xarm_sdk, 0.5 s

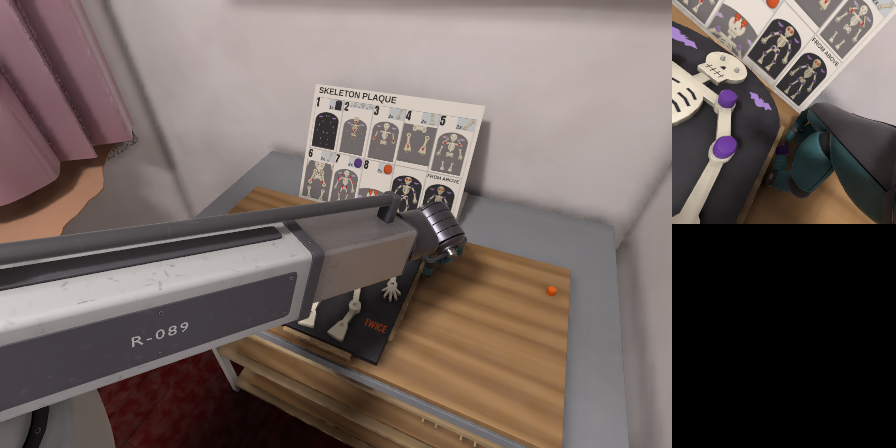R 726 -35 779, 0 0 -100, 94 34 -1, 8, tips 18 28 104, 18 67 105, 6 36 87, -9 31 78, -18 32 70. Base. Camera 228 -307 1382, 49 57 -66, 72 -69 -6
arm.set_servo_cartesian([725.6, -34.5, 779.0, -179.7, 0.1, 110.0])
arm.set_gripper_position(76)
arm.move_thumb(17.9, 28.2, 103.6)
arm.move_index(17.9, 67.0, 104.9)
arm.move_middle(5.8, 36.2, 86.5)
arm.move_ring(-8.6, 31.3, 78.1)
arm.move_little(-18.2, 32.2, 70.0)
base.move(0.0, 0.0, 0.0)

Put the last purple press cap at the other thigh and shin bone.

arm.set_servo_cartesian([725.1, -34.4, 769.1, -179.7, 0.2, 110.0])
arm.set_gripper_position(6)
arm.move_thumb(16.9, 33.2, 104.5)
arm.move_index(18.5, 61.5, 104.6)
arm.move_middle(5.7, 36.3, 86.8)
arm.move_ring(-8.4, 31.7, 76.7)
arm.move_little(-17.4, 31.8, 69.7)
base.move(0.2, -0.1, 0.0)
